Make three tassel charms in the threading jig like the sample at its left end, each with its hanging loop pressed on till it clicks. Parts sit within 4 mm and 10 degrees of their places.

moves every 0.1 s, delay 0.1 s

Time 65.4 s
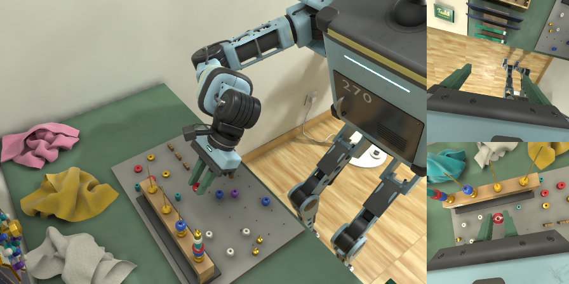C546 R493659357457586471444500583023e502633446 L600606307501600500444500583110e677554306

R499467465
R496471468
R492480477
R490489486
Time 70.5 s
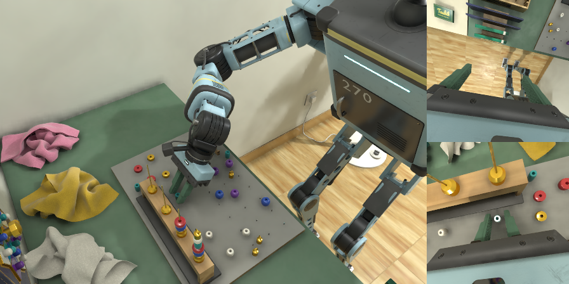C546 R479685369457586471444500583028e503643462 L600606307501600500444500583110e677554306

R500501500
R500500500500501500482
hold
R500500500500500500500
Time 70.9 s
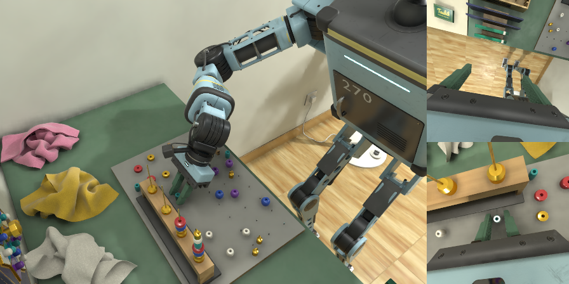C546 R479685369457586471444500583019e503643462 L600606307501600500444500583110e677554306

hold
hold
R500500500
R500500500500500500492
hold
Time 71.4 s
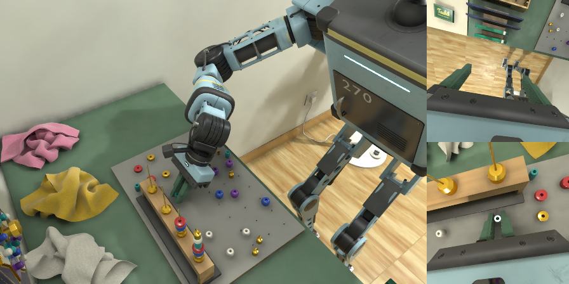C546 R479685369457586471444500583014e503643462 L600606307501600500444500583110e677554306

R500499500
R500491500
R501481498
R504470493
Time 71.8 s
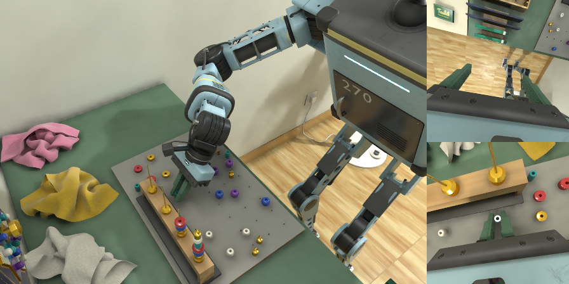C546 R479683369457586471444500583014e503643462 L600606307501600500444500583110e677554306

R507463486
R511461478
R513463472
R515465469
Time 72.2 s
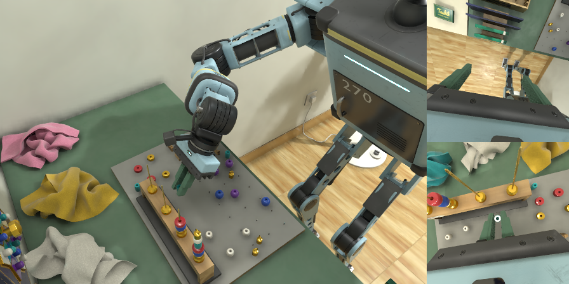C546 R483668362457586471444500583014e501637456 L600605307501600500444500583110e677554306

R515465469
R515465470
R514465470
R511468471
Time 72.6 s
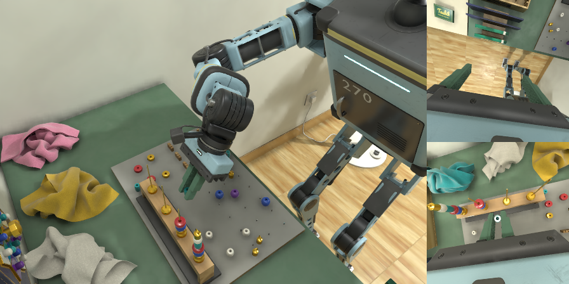C546 R490651347457586471444500583014e504627436 L600606307501600500444500583110e677554306

R506472473
R498481481
R493490488
R493496494
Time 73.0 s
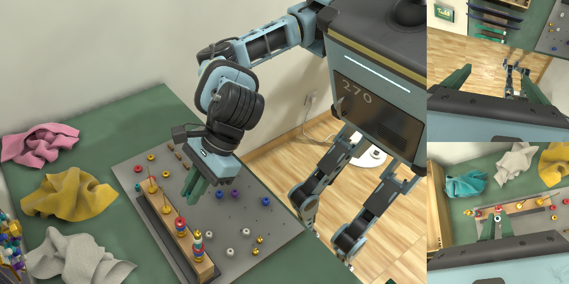C546 R490642338457586471444500583014e506620427 L600606307501600500444500583110e677554306

R496498497
R498499498
hold
hold
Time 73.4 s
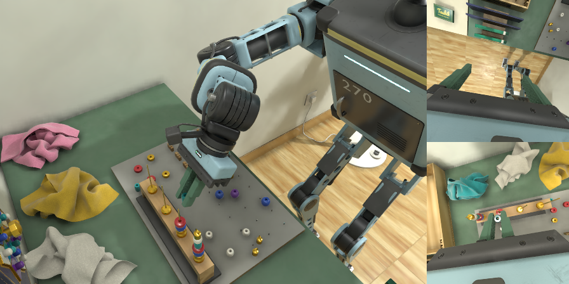C546 R489642337457586471444500583014e507620427 L600606307501600500444500583110e677554306

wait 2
R493501496
R487503492
R489507493
R495511497
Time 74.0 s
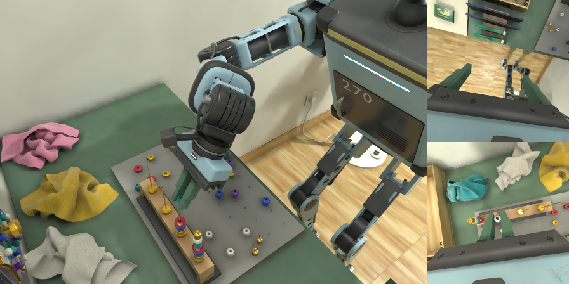C546 R486642336457586471444500583014e507619425 L600605307501600500444500583110e677554306

R499518500
R500524501
R500527500
R500524500500500500514
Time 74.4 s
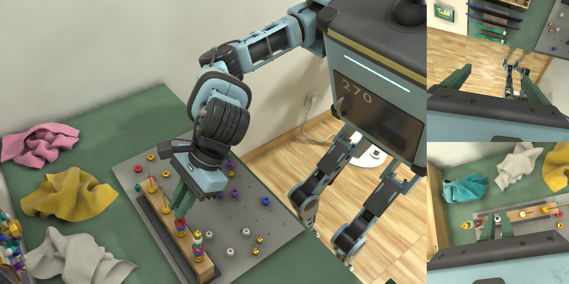C546 R485650335457586471444500583014e508623426 L600606307501600500444500583110e677554306

R500515500500500500512
hold
hold
hold
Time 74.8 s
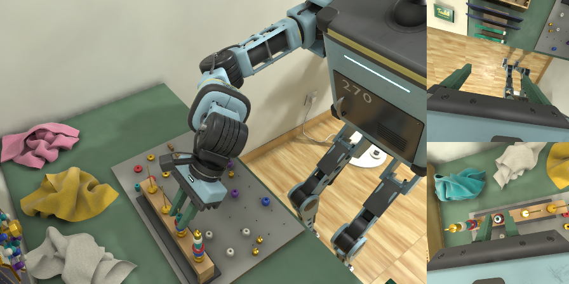C546 R485656335457586471444500583026e508626427 L600606307501600500444500583110e677554306

hold
R508499505500500500504
R518499511
R526504511
R531511507
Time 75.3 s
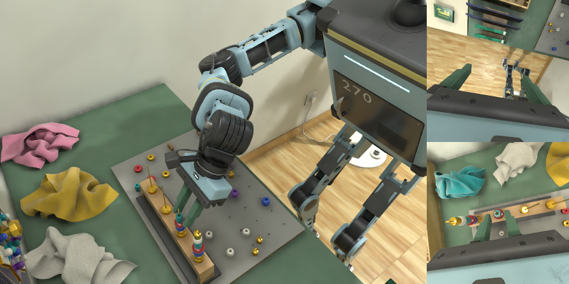C546 R489656337457585471444500583030e507627428 L600606307501600500444500583110e677554306

R534522496
R535530486
R534535482
R531533483
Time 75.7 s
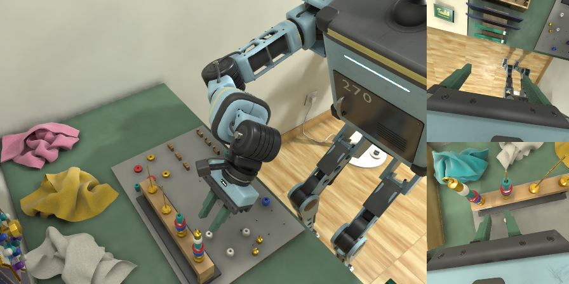C546 R503664336457585471444500583030e511633427 L600606307501600500444500583110e677554306

R521527489
R510521495
R503512498
R501507500
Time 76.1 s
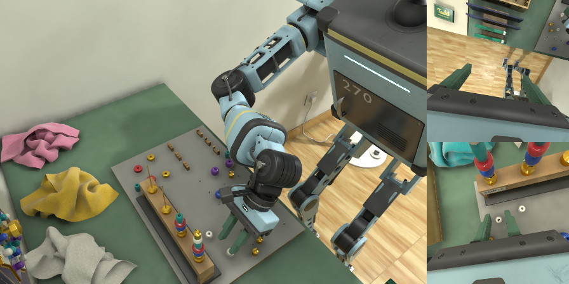C546 R512676331457585471444500583030e516639422 L600606307501600500444500583110e677554306

R500502500
hold
hold
hold
R501509500
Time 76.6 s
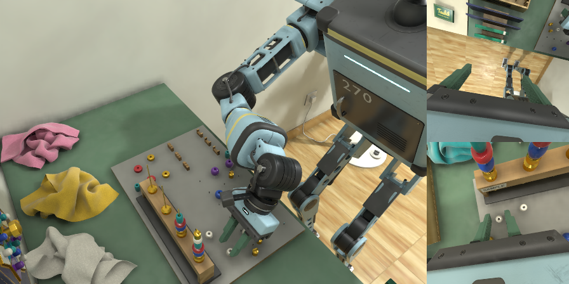C546 R512678331457585471444500583030e517640422 L600606307501600500444500583110e677554306

R502519499
R501521499
R500516500
R500510501
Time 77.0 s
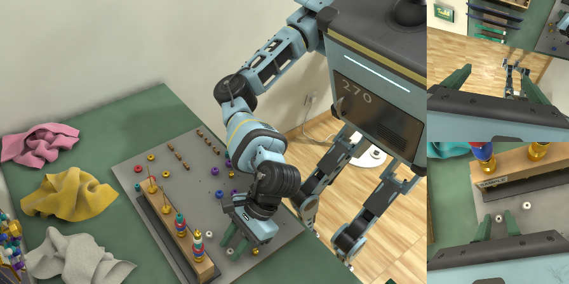C546 R513684331457585471444500583030e518643422 L600606307501600500444500583110e677554306

hold
hold
R500502500501500500481
hold
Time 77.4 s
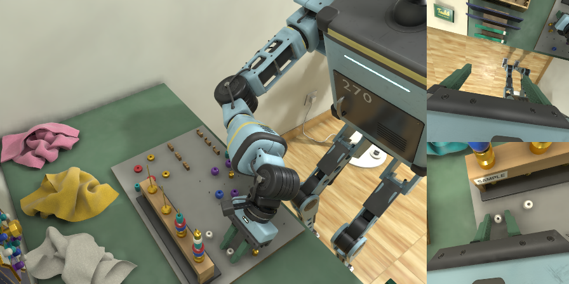C546 R513686331457585470444500583030e518643422 L600606307501600500444500583110e677554306

hold
hold
R499500501
R499492501
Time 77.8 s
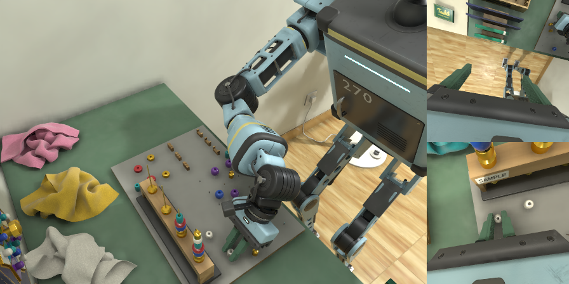C546 R513686331457585471444500583016e518643422 L600606307501600500444500583110e677554306

R498480501500500500492
R493466503
R488457506
R481454509
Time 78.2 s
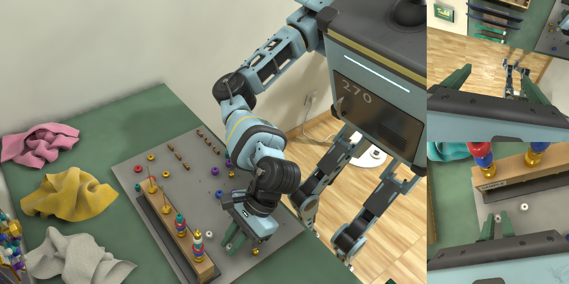C546 R511676332457585471444500583016e515638423 L600606307501600500444500583110e677554306

R477455512
R475457513
R475457513
R475459510
